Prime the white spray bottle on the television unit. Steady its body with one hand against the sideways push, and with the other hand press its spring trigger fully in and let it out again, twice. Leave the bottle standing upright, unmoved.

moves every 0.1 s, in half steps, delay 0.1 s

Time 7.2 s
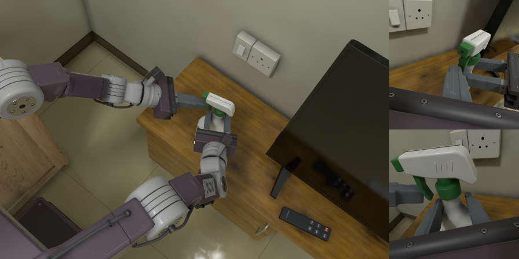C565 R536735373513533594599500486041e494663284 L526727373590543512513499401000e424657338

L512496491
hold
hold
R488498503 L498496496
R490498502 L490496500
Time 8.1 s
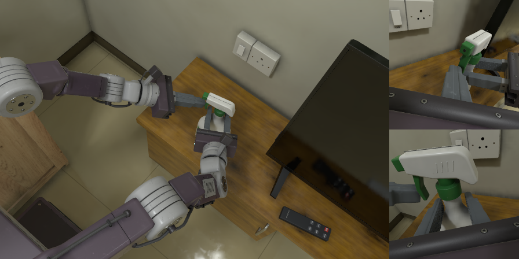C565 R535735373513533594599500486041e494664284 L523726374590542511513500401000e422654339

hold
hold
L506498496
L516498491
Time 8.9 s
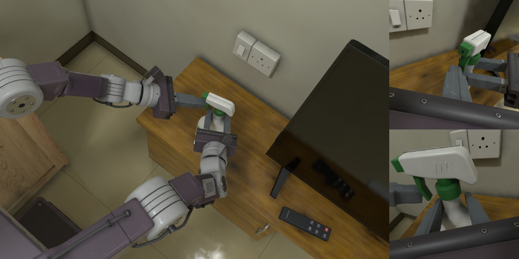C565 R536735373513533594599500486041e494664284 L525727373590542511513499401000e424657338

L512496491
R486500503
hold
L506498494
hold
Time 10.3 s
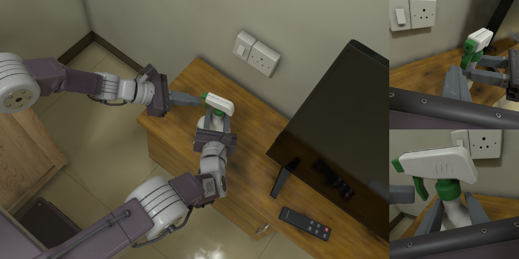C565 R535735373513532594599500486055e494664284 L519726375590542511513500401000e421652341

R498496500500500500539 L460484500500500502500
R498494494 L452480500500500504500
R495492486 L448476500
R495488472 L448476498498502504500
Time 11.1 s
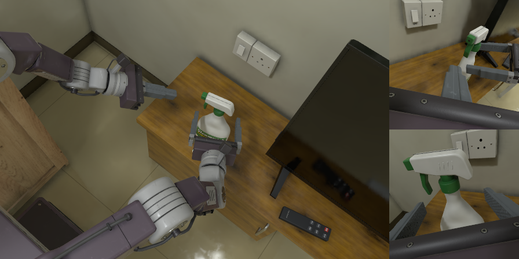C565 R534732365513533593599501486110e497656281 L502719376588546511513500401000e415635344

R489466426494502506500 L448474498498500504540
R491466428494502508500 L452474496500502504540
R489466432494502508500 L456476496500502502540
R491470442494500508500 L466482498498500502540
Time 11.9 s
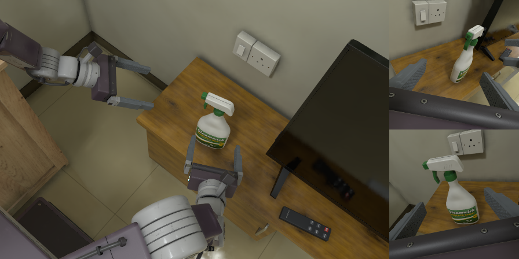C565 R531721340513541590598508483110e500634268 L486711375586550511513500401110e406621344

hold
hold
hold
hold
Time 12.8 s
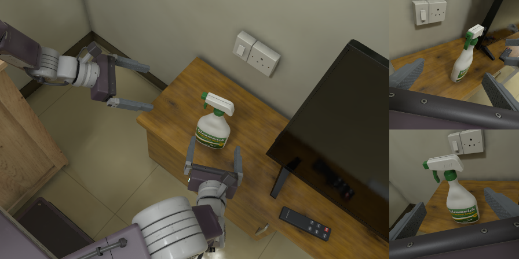C565 R531721340512541591598508483110e500634268 L486711375586550511513500401110e406621344

done
